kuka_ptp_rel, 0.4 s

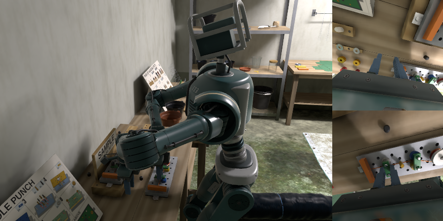R joints 71 -4 -100 101 70 -86 108, 266 102 51, -1 -1 -100, -1 -100 1, 15. L joints 102 58 -125 124 -99 66 -114, 357 242 86, 0 1 -100, 0 -100 -1, 33. Torso joints 418. Base. Camera 50 1035 781, 17 -90 -40, -98 -18 -2

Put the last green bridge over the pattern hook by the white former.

R: PTP_REL {A1 -0.45, A2 -0.10, A3 -0.45, A4 -0.43, A5 -0.49, A6 0.39, A7 -0.12}
R: GRIP(0.0)
